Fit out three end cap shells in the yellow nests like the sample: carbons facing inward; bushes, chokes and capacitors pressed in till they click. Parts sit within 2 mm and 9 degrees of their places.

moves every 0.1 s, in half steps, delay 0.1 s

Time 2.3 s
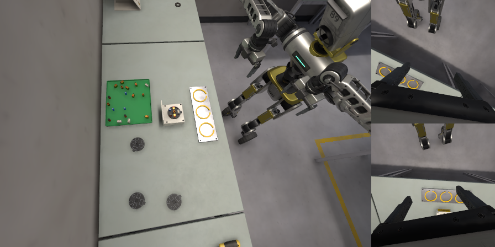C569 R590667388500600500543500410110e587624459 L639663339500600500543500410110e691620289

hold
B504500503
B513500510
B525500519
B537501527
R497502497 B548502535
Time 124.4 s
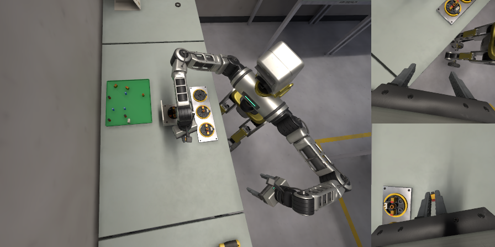C569 R529717306517595475418500443011e513668391 L602697253473591532577500564084e681676252

R577500528500416500500e501506490
R572500539500416500500
R563500547500416500500
R555502551500416500500
R547500557501416498500
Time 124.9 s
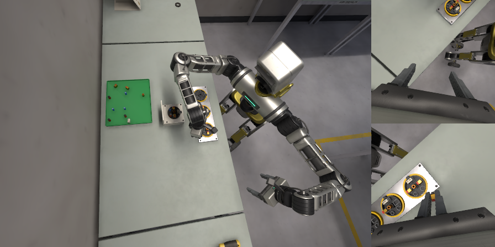C569 R548717317530595495485499401011e513671389 L602697253473591532577500564084e681676252

R540500561502416501500e499506496
R528500563502416501500e501500498
R522500563500414500500
R514500563500416500500
R506500563502416501500
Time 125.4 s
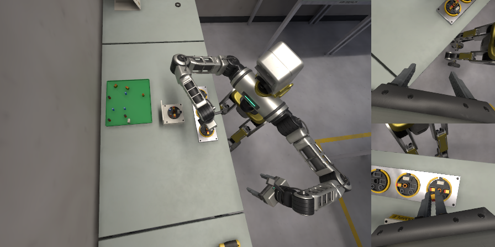C569 R556717334524595518562500421011e512673389 L602697253473591532577500564084e681676252

R499500558502416501500e501492503
R494502553500416500500e503474511
R491502548500418500500e506464514
R489506543502422501500e506468514
R488518532502432501500e503482509
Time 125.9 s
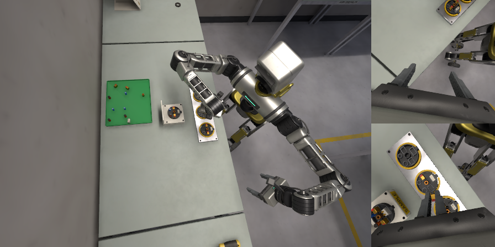C569 R555718348503595530599500489011e513667392 L602697253473591532577500564084e681676252

R490532520500448500500e499500504
R495534511500470500500
R499526504
R500514500500498500500
hold
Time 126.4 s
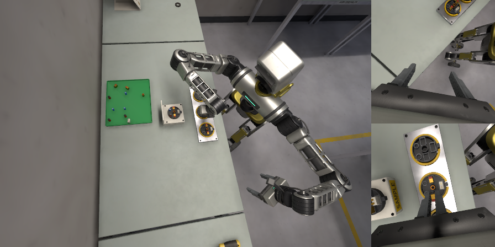C569 R553725351495595531599500515011e512668392 L602697253473591532577500564084e681675252

hold
hold
R501506498
R501514498
R501520498
R500522500
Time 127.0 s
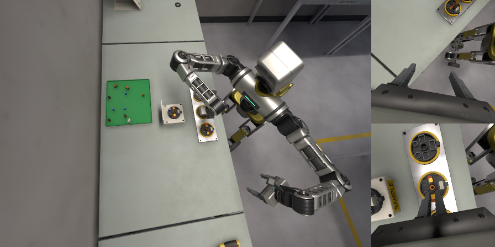C569 R553727351495595531599500515011e512670391 L602697253473591532577500564084e681675252

R502520501
R500516500
R500512500
R500510500
hold
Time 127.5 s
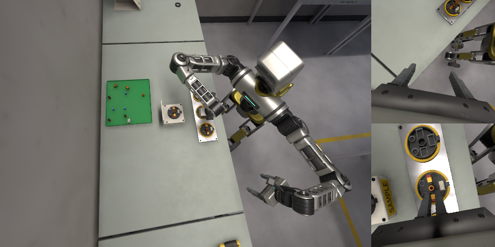C569 R553731351495595531599500514011e512672391 L602697253473591532577500564084e681675252

hold
R500502500501500498510
R500500500501500498503
hold
hold
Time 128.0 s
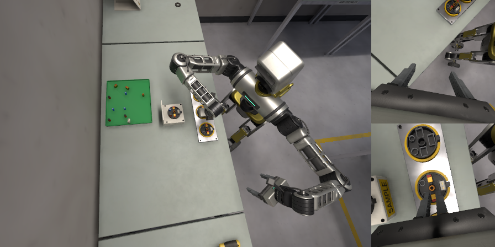C569 R554731351496595531599500515014e512673391 L602697253473591532577500564084e681675252

hold
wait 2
R500486500
R500466500500504500500
R503448505500524500500e505468516
R504438508502546501525e507462525
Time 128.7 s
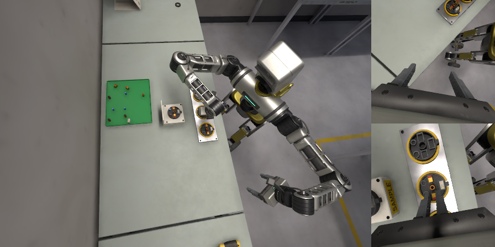C569 R554725352498595531600500507014e512669393 L602697253473591532577500564084e681675252

R506456506504566499500e504474526
R508482502504578499500e499490529
R508496494505584497500e497496529
R507500485503584497500
R501500477503584497500
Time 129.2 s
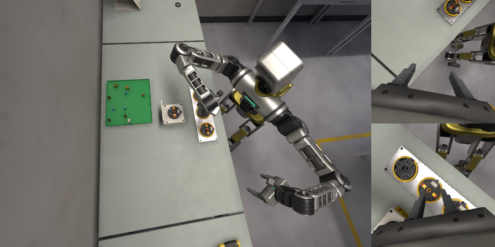C569 R556719351522594527579500438039e512665401 L602697253473591532577500564084e681676252

R497500470503584497500
R489500461503584497500e499498525
R483500455501582496500e501494523
R474500450501582496500e500500521
R463500444499584496500e500500519
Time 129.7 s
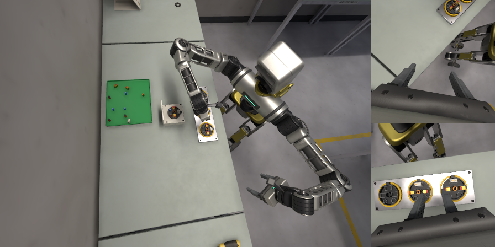C569 R552719340538592504510500400039e512665407 L602697253473591532577500564084e681676252

R454500440499584496500e501496517
R444500439499584496500e502496513
R433500439497584497500e503496511
R422500442497584497500e501496509
R410500445497584497500e503490503
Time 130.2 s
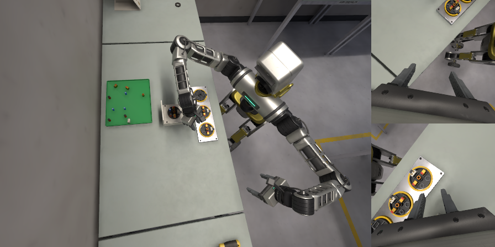C569 R534719323532591472434500425039e512664410 L602697253473591532577500564084e681676252

R402500451496584499500e504486499
R395500459496582499500e505486497
R387500465496584499500
R382500476496584501500
R379500485496584501500
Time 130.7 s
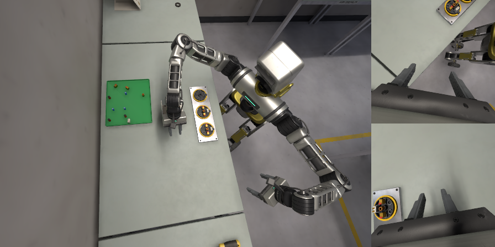C569 R504719313503589454400501495039e514661409 L602697253473591532577500564084e681676252

R377500497496584501500
R376500508497584503500e504492480
R378500521497584503500e498506480
R383502533497584503500e496510480
R391502546499584504500e496512480
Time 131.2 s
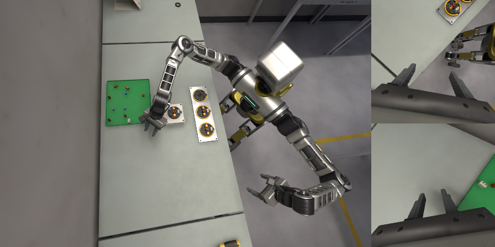C569 R471719317467587464428501569039e514660404 L602697253473591532577500564084e681675252

R399502556501584504500e497512476
R409508564501582504500e495520475
R423516566501578504500
R446532559501564504500
R466544542501544504500e492532487
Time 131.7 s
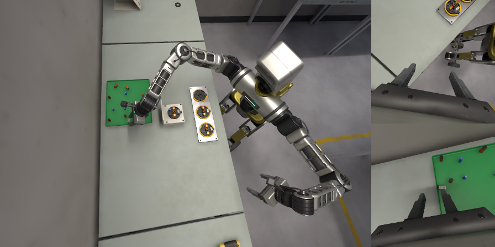C569 R448722333448585496492500600039e513665397 L602697253473591532577500564084e681676252

R482542524501524503500
R495530511500510500500
R502514501
hold
hold
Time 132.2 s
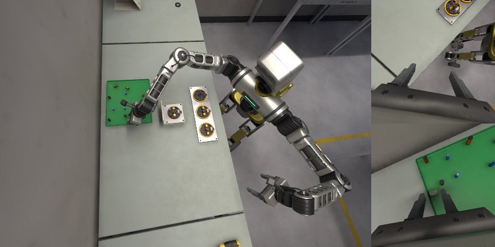C569 R446729336447585502504500600039e511670396 L602697253473591532577500564084e681676252

hold
R494508498502496501490
R488518498502494501500
R487520500500496500500
R492516500
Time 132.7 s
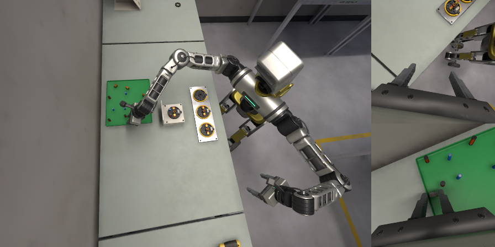C569 R444732336447585501501500600029e511671396 L602697253473591532577500564084e681676252

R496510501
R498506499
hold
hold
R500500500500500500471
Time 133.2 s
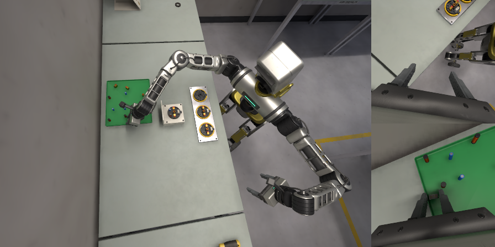C569 R443734336447585500501500600029e511672395 L602697253473591532577500564084e681676252

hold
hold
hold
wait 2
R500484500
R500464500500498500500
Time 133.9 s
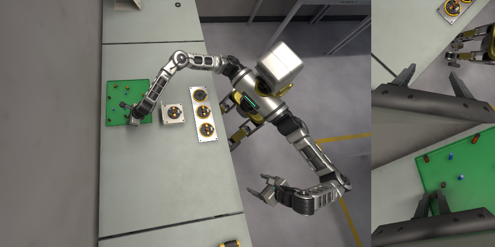C569 R443733336447585500501500600021e511672395 L602697253473591532577500564084e681676252

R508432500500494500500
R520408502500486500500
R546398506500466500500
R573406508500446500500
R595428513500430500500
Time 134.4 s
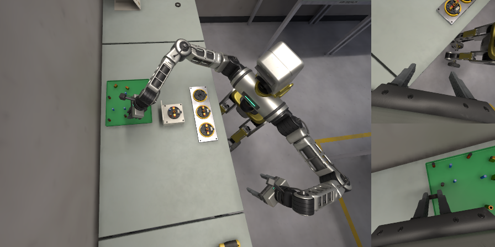C569 R453709337448584487475500597021e513662409 L602697253473591532577500564084e681676252

R608452515501420498500
R612476518501414498500e517516602
R613492520501412498500e518526591
R614500525501412498500
R611502528501412498500
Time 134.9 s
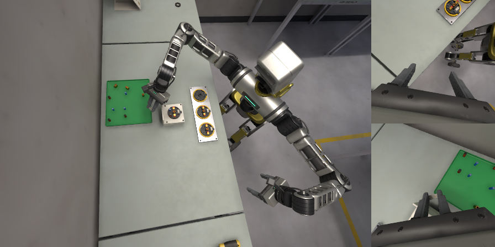C569 R484702342473585454413499549021e518667436 L602697253473591532577500564084e681675252

R608502531501412498500
R606502537501412498500
R606502543501412498500
R602502549501412498500
R600502554501412498500e511514520
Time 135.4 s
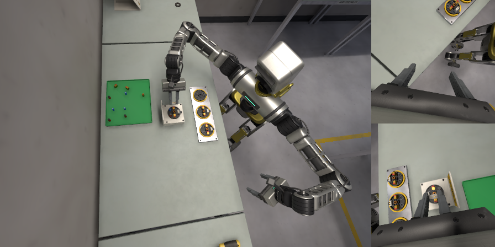C569 R513702353516585450405499469021e522676448 L602697253473591532577500564084e681676252

R599502558501412498500e508506513
R596502563501410498500e506502508
R592504568503410499500
R591510570503412499500
R591520572503414499500
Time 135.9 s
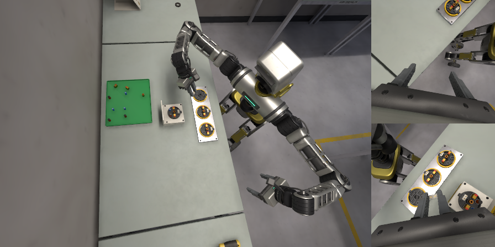C569 R539703371548585478460499408021e524677451 L602697253473591532577500564084e681676252

R581544569501420498500
R569566561501432498500
R547574544503452499500
R526570523503472499500
R512552510501488498500
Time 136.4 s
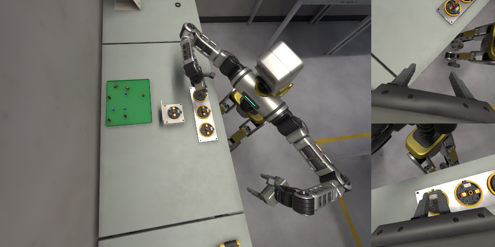C569 R556720384553585507513500401021e524681452 L602697253473591532577500564084e681676252

R503532503
R501516503
R500504500
hold
hold
R500506500
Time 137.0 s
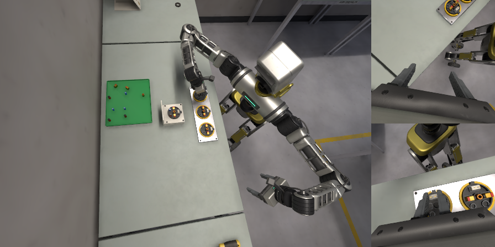C569 R556724385553585508515500401021e524683452 L602697253473591532577500564084e681676252

R500514500499498502500
R502520501
R500522500500500500500
R499520502
R500516500
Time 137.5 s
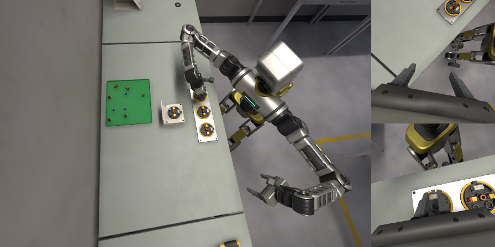C569 R556728385552585508515500401021e525684453 L602697253473591532577500564084e681676252

R500512500
R500510500
R500506500
hold
hold
R500502500500500500510
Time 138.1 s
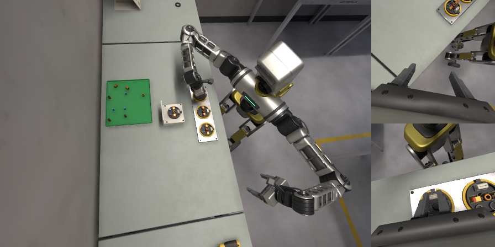C569 R556731385552585508515500401021e524684453 L602697253473591532577500564084e681676252

R500500500500500500507
hold
hold
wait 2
R500484500
R498464499500502500500
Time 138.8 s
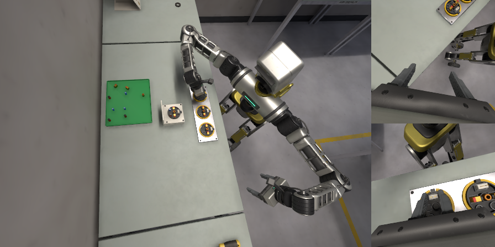C569 R556729385552585508515500401028e524684453 L602697253473591532577500564084e681676252

R488434492500510500500e503478499
R475412480500522500503
R453412462501544503500
R431424447501566503500
R417450438501580503500
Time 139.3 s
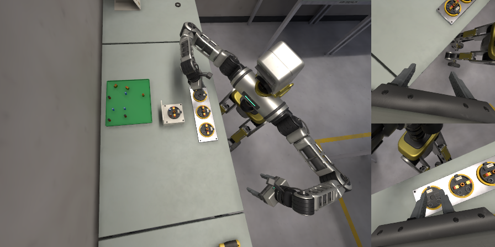C569 R546709377551586491482500402031e524679452 L602697253473591532577500564084e681675252

R409476434501586503500
R405492435501588503500
R404498439501588503500
R403502443501588503500e497486491
R400502446501588503500
